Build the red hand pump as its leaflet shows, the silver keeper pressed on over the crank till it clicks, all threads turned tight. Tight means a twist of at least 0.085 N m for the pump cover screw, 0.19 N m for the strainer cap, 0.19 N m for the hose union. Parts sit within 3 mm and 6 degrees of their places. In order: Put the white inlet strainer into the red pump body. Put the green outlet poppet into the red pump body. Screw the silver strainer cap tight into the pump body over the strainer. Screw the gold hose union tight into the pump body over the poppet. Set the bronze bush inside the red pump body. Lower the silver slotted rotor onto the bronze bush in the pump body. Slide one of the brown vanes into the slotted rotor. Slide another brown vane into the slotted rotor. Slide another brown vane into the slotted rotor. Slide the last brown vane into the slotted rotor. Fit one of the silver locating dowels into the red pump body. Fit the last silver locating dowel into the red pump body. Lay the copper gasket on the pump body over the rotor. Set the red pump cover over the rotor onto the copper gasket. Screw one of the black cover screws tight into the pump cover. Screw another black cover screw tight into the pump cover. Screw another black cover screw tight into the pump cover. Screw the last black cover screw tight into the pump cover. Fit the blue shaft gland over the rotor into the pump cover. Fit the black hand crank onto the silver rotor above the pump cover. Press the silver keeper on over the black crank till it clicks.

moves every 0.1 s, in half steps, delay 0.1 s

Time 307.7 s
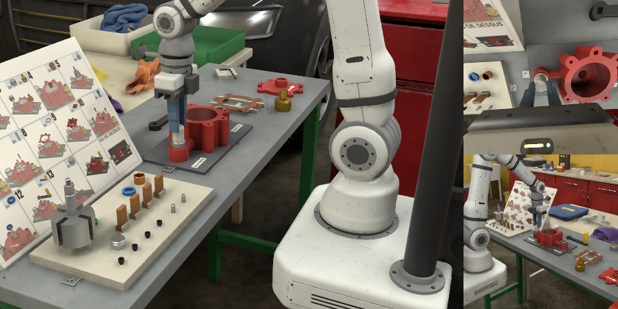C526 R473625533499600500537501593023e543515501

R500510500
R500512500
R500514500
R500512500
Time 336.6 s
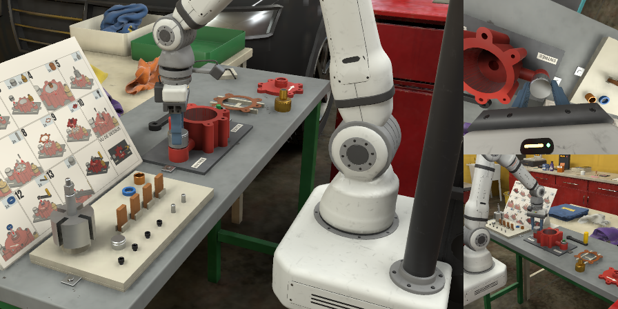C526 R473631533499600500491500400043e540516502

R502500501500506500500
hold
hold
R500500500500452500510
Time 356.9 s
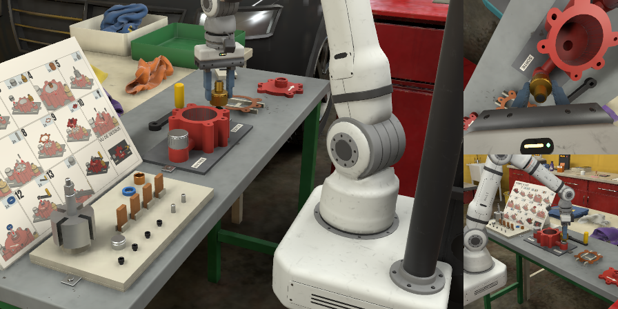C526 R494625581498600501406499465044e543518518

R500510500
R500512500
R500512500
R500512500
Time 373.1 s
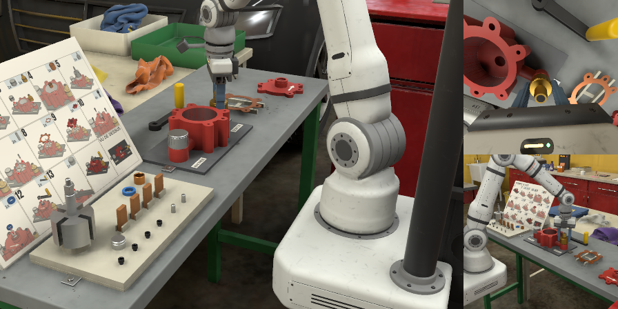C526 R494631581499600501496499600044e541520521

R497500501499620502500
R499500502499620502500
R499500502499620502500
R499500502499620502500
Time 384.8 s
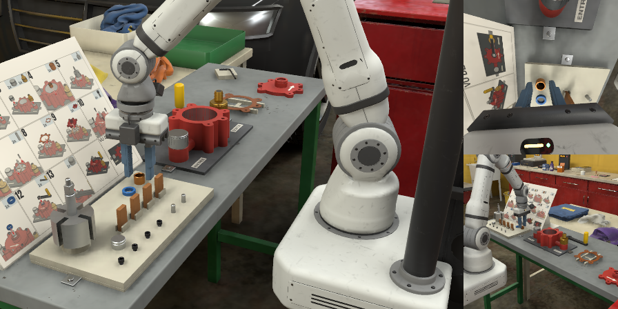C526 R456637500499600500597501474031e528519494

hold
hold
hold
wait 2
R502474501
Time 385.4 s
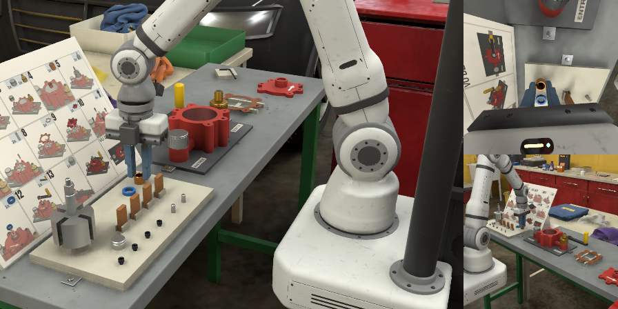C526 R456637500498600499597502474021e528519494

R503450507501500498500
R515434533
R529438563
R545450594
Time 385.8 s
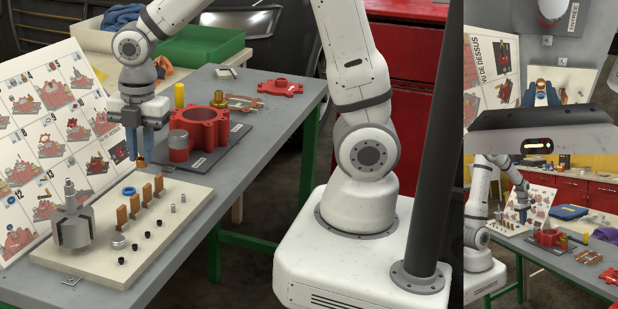C526 R458627504499600500597501474021e533517495

R554464614
R559478624
R562484628
R563488629
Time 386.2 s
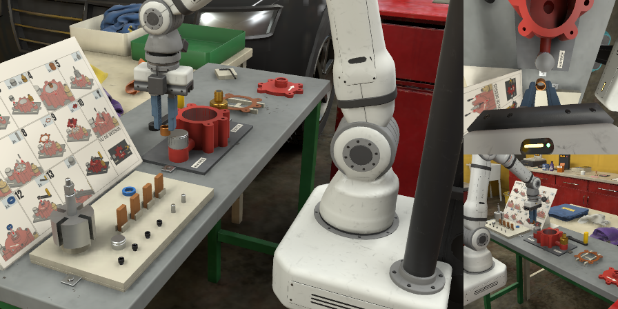C526 R469620527498600499597501474021e543515498

R562492628
R559500621
R551510607
R534534571
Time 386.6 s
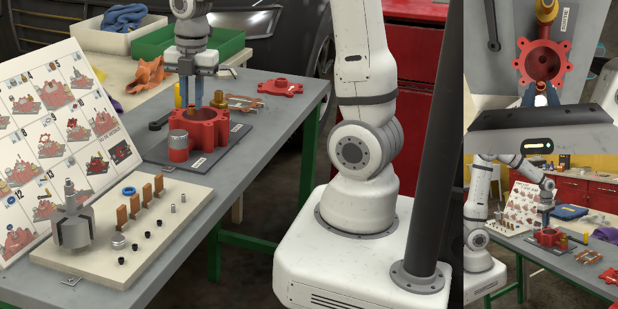C526 R481619552498600499597501474021e546515504

R515556533
R503564507
R500554500
R500530500
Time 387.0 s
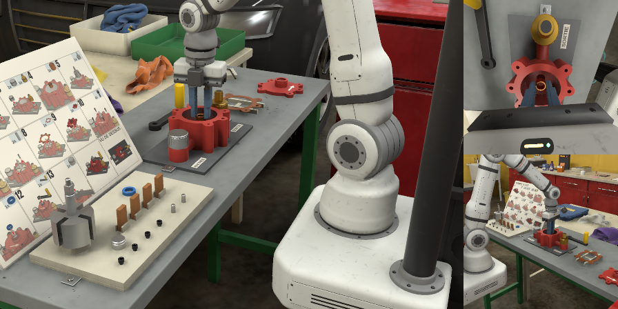C526 R484629559499600500597501474021e542517510

R500512500
hold
R501500498500502500500
hold
R500498500
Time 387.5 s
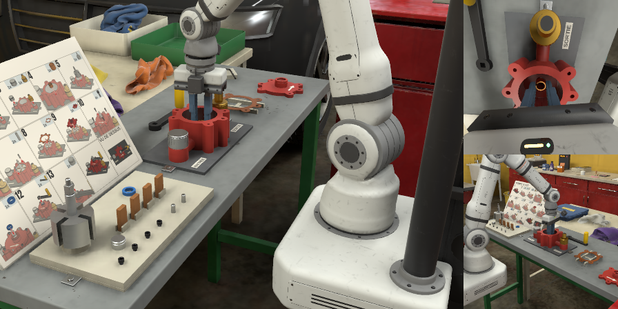C526 R484632559499600500597501474021e540517511

R500500500
R500506500
R500510500
R500512500
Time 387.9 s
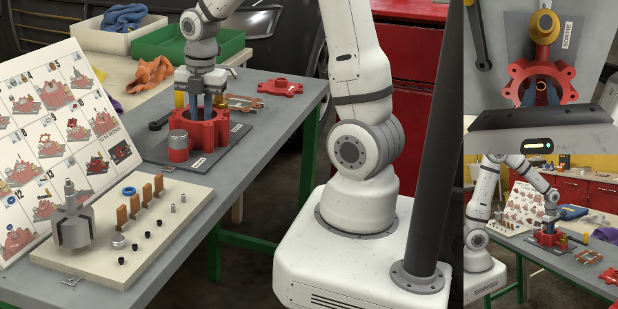C526 R484633558499600500596501473021e540517511

R500512500
R500512500
R500512500
R500512500
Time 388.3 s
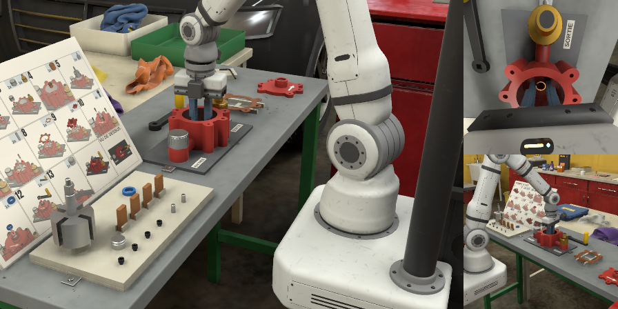C526 R484635559499600500596501473021e539518512

R500508500
R500504500
hold
hold
hold
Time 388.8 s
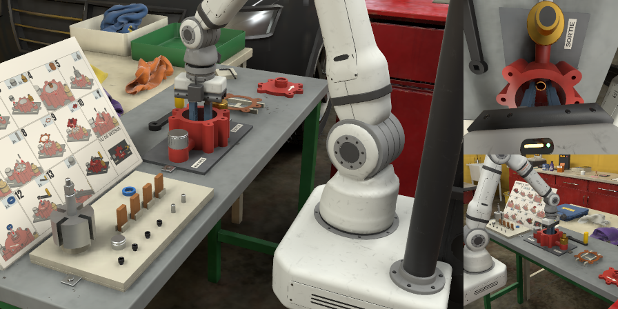C526 R484637559499600500596501473021e538518513

R500498500500500500510
R500498500500500500507
hold
hold
hold
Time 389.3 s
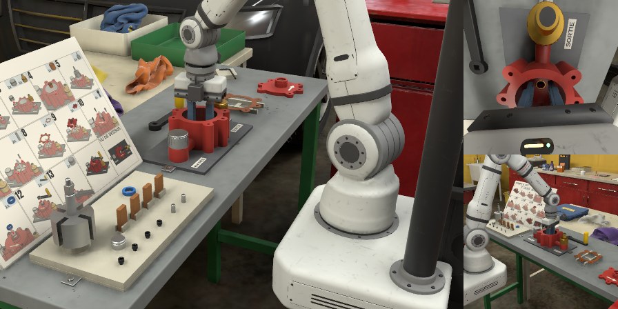C526 R484637559499600500596501473028e538518513

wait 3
R500474500
R500442500
R499406497
R496392488
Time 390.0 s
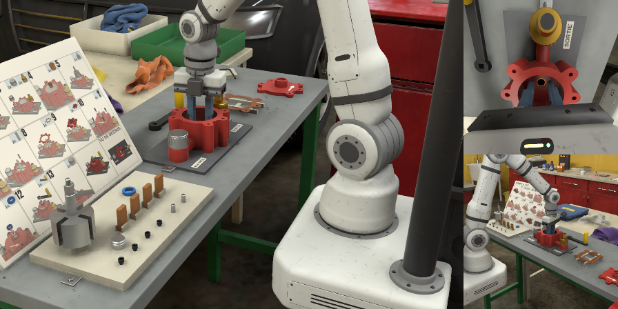C526 R484632559499600500596501474028e541517511

R482400461
R469424429
R459448399
R452464383
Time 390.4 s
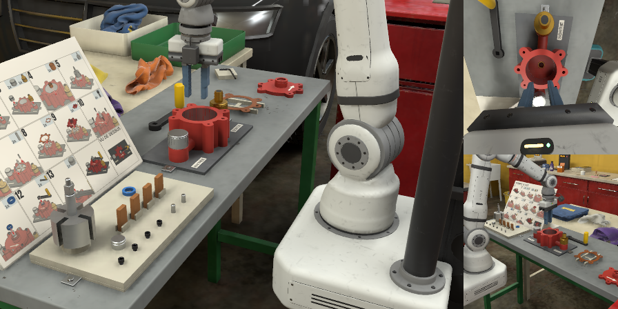C526 R481612551499600501596501474028e549514502

R449478374
R447484373
R447488373497498501500
R445490372
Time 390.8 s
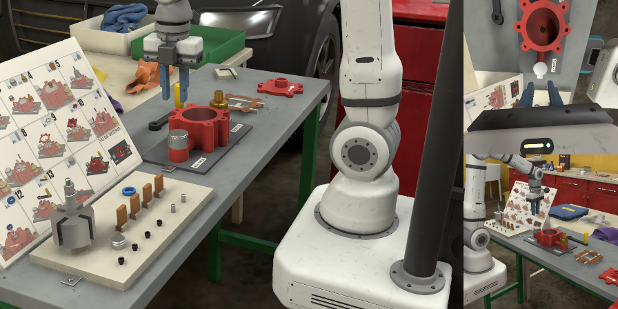C526 R471607527499600501596501474028e551513496

R445494372
R445496372
R448496371
R447498370
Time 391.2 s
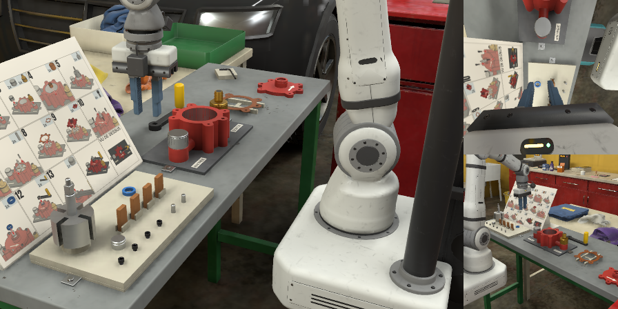C526 R460605501499600500597501475028e547514493

R447498370
R447500370
R447500370
R446502375
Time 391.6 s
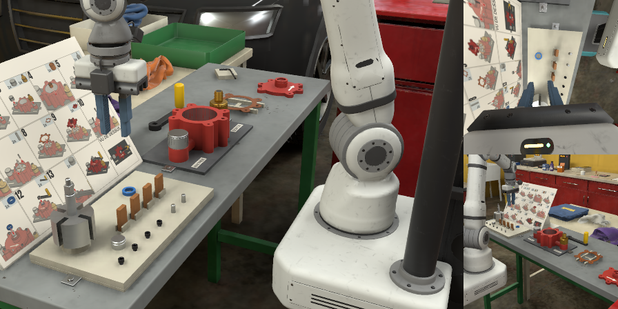C526 R450604476499600500597501474028e537516487

R450502387
R460504402
R471508425
R480510450
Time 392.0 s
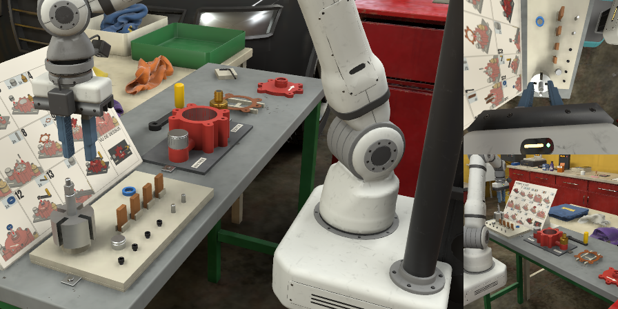C526 R440603453499600500597501475028e526521479

R488508474
hold
R500502500500498500500
R500500500
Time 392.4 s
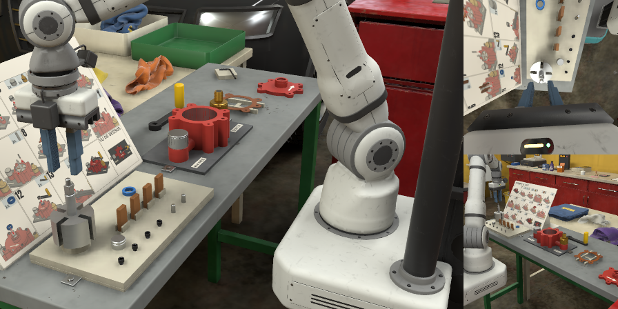C526 R438605446499600499597501474028e522523476

R500500500
R502510501
R503532502
R503552502
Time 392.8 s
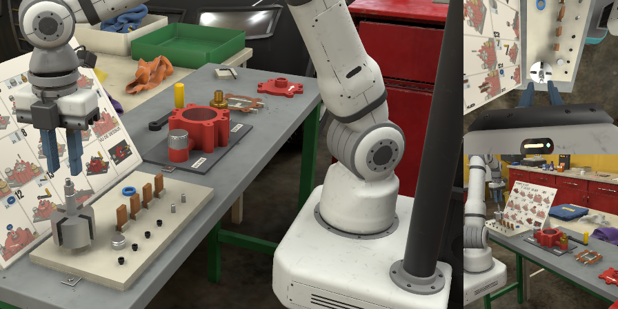C526 R438605446499600499597501475028e522523476

R502564501
R502562501
R502552501
R500534500
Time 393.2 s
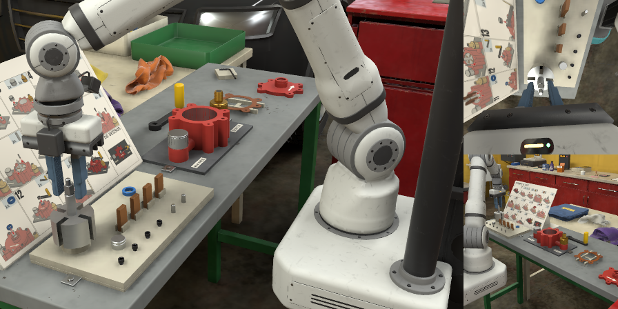C526 R438617446499600499597500475028e519524475

R500516500
hold
hold
hold
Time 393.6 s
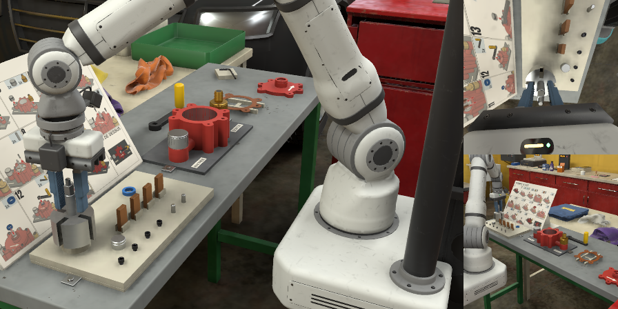C526 R438622446499600499597501475028e518525475

R503498499500500500473
hold
R500500500
hold
hold
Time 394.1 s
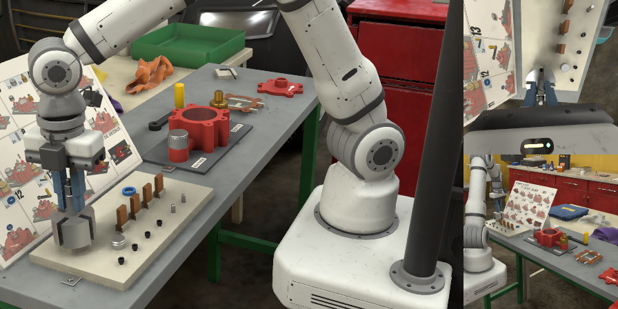C526 R438622446499600499597501475016e518525475

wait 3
R500476500
R501450506
R511426528
R523416557
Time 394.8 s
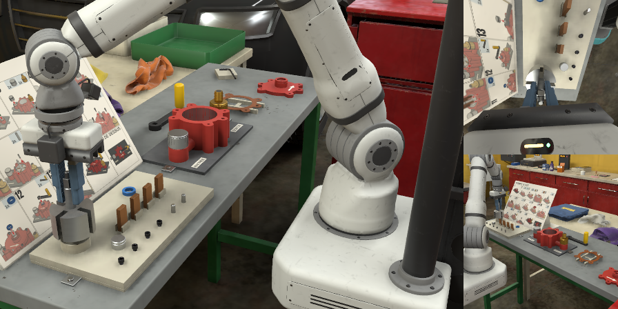C526 R438617447500600499597500475016e519525475

R534430582
R539448597
R544464603
R543470605
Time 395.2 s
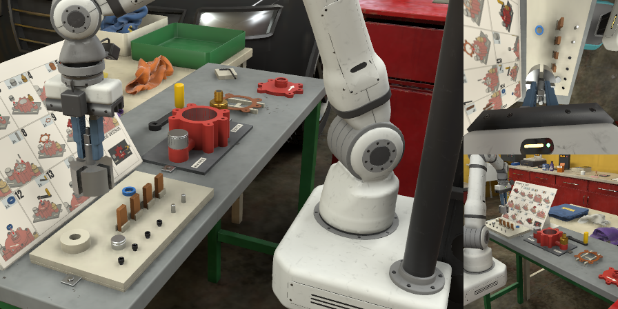C526 R445606464499600499597501475016e530519482

R543472605
R544476607
R544478607
R544480607
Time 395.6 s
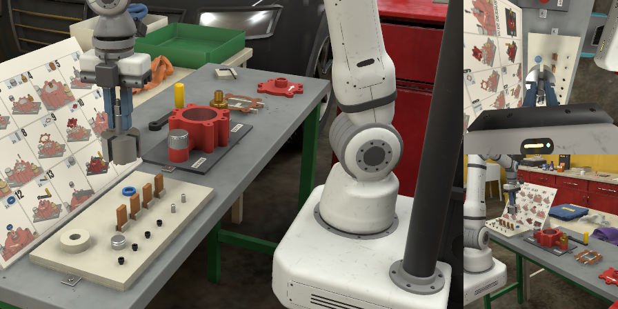C526 R454602485499600499597501475016e541515489

R544480607
R544482607
R544484607
R544486607
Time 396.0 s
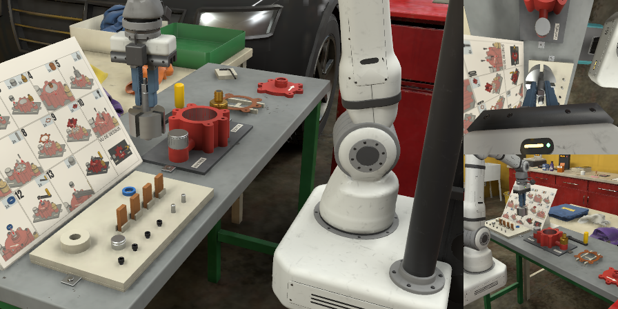C526 R462599506499600499597501475016e549513493

R544488607
R546490608
R544492607
R544496607
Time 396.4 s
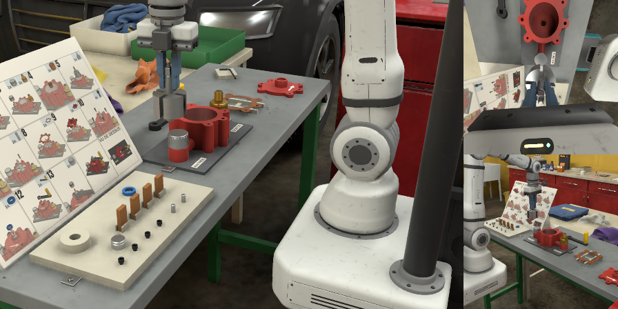C526 R471599528499600500597501475016e554513495

R544500607
R542508606
R539522597
R534534582
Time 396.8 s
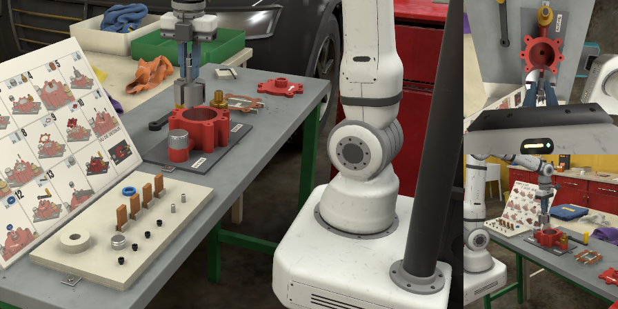C526 R480601549499600500597501475016e553513498

R522540551
R510536525
R503522507
hold
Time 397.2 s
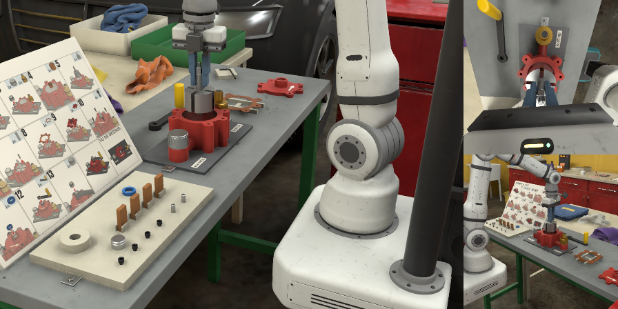C526 R484609558499600500597501475016e549514503

hold
hold
hold
R501496498
R501500498
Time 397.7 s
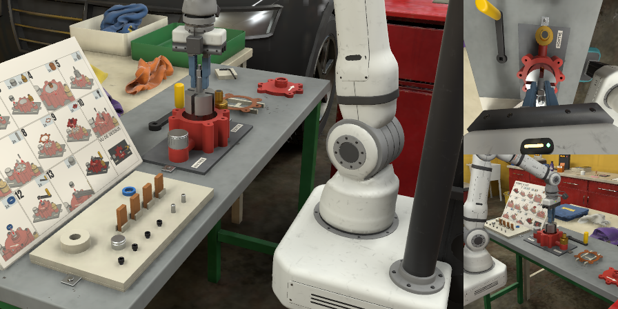C526 R484610559499600500597501475016e549514504

R503504499500498500500
R503504499
R503504499
R501504498
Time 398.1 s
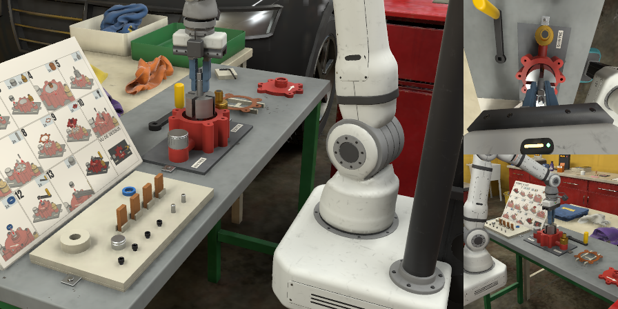C526 R484612558499600500597501476016e548514504

R501506498
R501506498
R501504498
R500504500
